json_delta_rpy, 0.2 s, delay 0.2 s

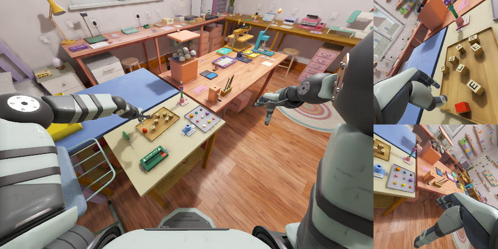R 478 -295 269, 0 0 -100, 100 0 0, 81, tips 13 -10 103, 18 89 104, 3 90 105, -11 90 102. L 617 260 70, 0 1 -100, -99 -12 0, 11, tips 13 -23 104, 13 -55 105, 5 -36 62, -9 -34 56. Camera 132 0 616, 64 0 -77, 0 -100 0

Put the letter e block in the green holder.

{"left": {"grip": 0.18}}
